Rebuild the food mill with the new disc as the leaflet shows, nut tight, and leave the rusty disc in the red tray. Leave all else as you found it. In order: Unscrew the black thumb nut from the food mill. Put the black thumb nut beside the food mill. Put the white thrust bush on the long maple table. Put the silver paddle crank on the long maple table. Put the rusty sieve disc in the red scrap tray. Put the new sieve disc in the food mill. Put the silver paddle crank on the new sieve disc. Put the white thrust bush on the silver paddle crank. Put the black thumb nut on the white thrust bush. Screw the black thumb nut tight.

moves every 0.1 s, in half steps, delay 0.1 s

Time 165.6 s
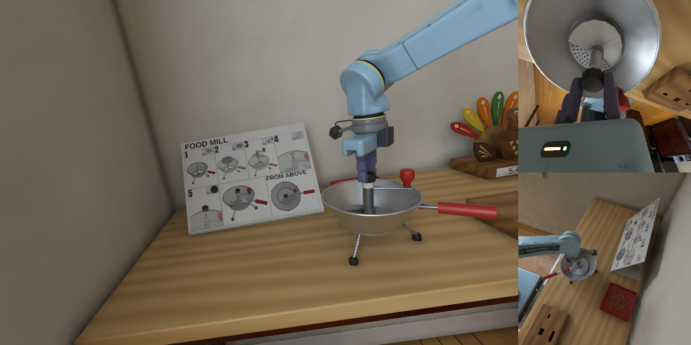C515 R557545370500600500577500564032e608475310

R502508498500522498500
R500508498500518500500
R500508498500516500500
hold
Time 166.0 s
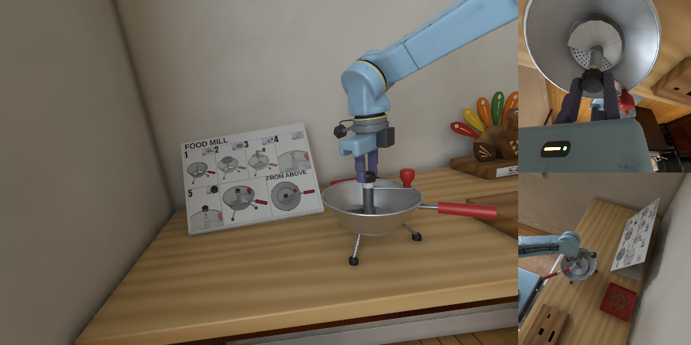C515 R558545370499600500584501555032e607475309

R500508500
hold
hold
R500508500500504498518
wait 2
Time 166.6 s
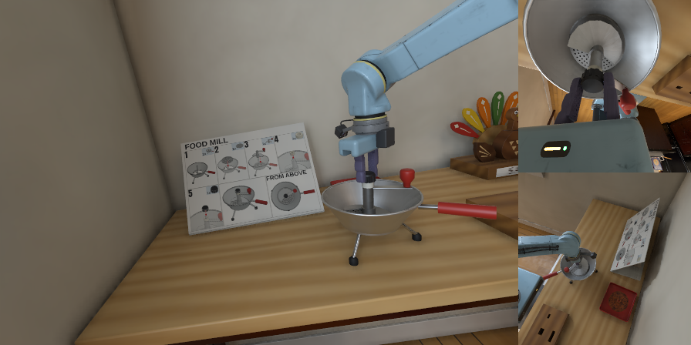C515 R558545370500600500585500553033e607475309

hold
hold
hold
R500498500
R506492502
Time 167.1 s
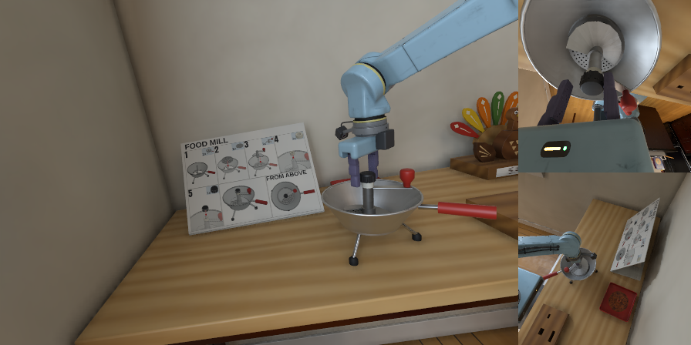C515 R558546370500600500586500552050e607475309

R508482505
R504470502500496500500
R500458500500492500500
R500442500500488500500
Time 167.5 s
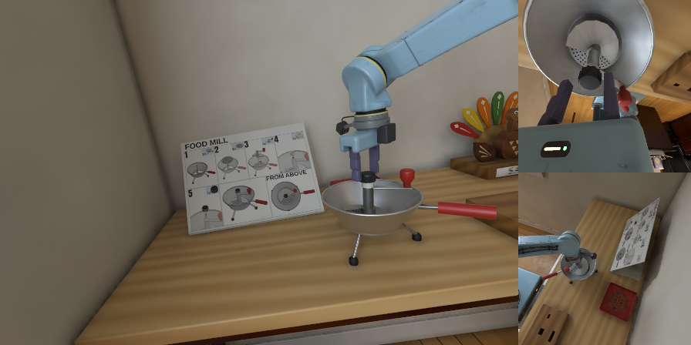C515 R559542371500600500585500553050e608475308

R502434500500486500500
R502438500500488500500
R500448500500490500500
R500464500500492498500
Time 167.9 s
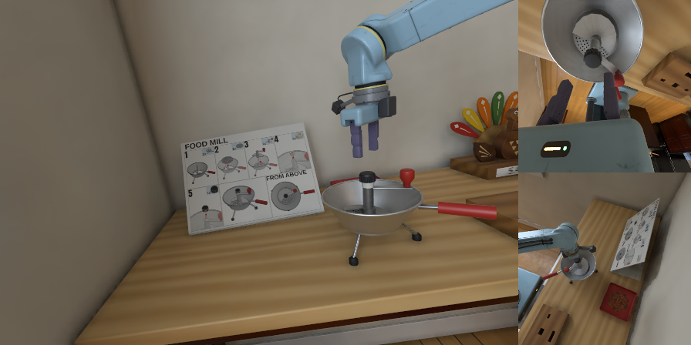C515 R559529371500600500579500561050e609474307

R500480500
hold
hold
R500500500
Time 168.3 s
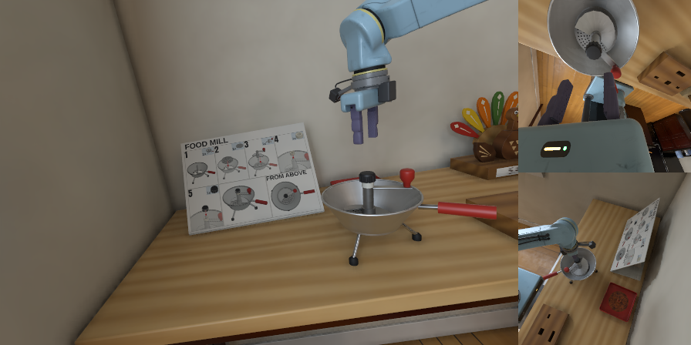C515 R559524370500600501577499564050e609474307

hold
hold
hold
hold
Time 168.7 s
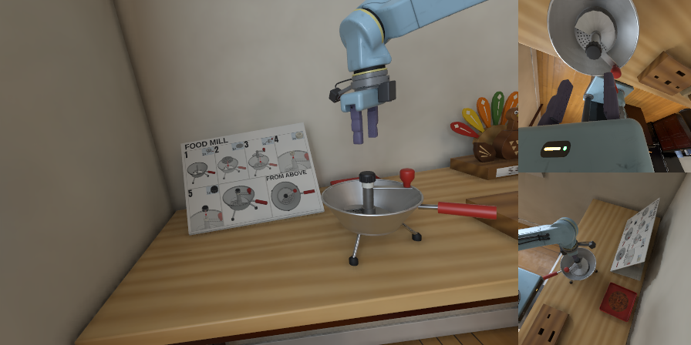C515 R559524370500600501577499564050e609474307

hold
hold
hold
hold
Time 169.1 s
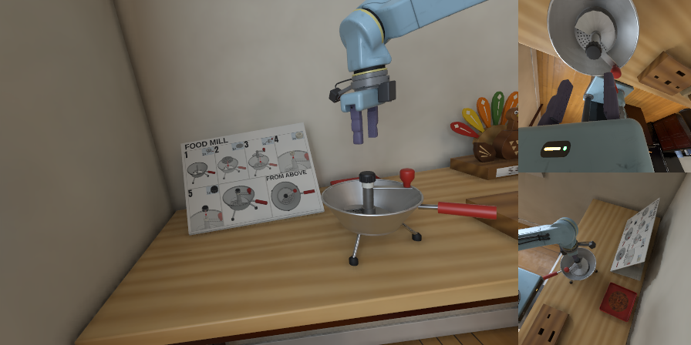C515 R559524370500600501577499564050e609474307

done
